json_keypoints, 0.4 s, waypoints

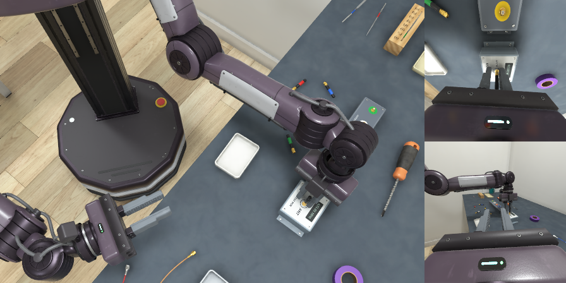R 554 169 195, -25 97 0, 96 25 12, 24. L 571 474 53, 16 -24 -96, 83 55 0, 17. Camera 736 222 869, -38 9 -92, 22 98 0
{"right": {"points": [584.2, 52.6, 195.6, 532.8, 163.2, 192.7, 575.1, 174.3, 198.1]}, "left": {"points": [552.5, 502.1, 168.2, 586.9, 484.2, 53.1, 555.7, 463.6, 53.1]}}

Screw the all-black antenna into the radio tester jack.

{"right": {"points": [584.0, 52.8, 195.7, 532.6, 163.4, 192.7, 574.9, 174.4, 198.2]}, "left": {"points": [534.0, 470.7, 168.5, 568.5, 486.2, 53.1, 565.7, 449.0, 53.3]}}
